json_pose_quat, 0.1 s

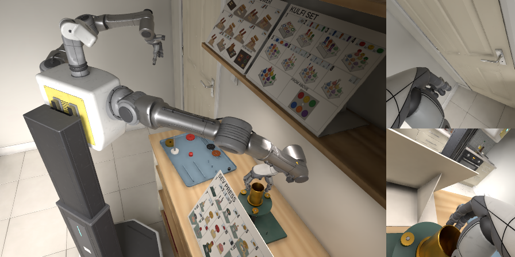R 271 -708 184, 1 0 -100, -24 97 -1, 59, tips 12 13 134, 26 89 136, 7 88 136, -11 43 71. L 662 81 488, 0 0 -100, -94 -35 0, 104, tips 9 10 133, 25 -112 135, 6 -113 135, -11 -113 131. Base. Camera -555 -843 1083, 70 40 -59, 49 -87 1
{"right": {"position": [0.271, -0.708, 0.184], "rotation": [0.007, -0.121, 0.993, -0.002], "gripper": 0.059, "thumb": [0.012, 0.013, 0.134], "index": [0.026, 0.089, 0.136], "middle": [0.007, 0.088, 0.136], "ring": [-0.011, 0.043, 0.071]}, "left": {"position": [0.662, 0.081, 0.488], "rotation": [0.001, -0.820, 0.572, 0.001], "gripper": 0.104, "thumb": [0.009, 0.010, 0.133], "index": [0.025, -0.112, 0.135], "middle": [0.006, -0.113, 0.135], "ring": [-0.011, -0.113, 0.131]}, "base": [0.000, 0.000, 0.000]}

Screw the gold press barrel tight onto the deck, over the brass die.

{"right": {"position": [0.271, -0.707, 0.185], "rotation": [0.000, -0.357, 0.934, 0.000]}, "left": {"position": [0.662, 0.082, 0.488], "rotation": [0.000, -0.820, 0.572, 0.001]}, "base": [0.000, 0.000, 0.001]}
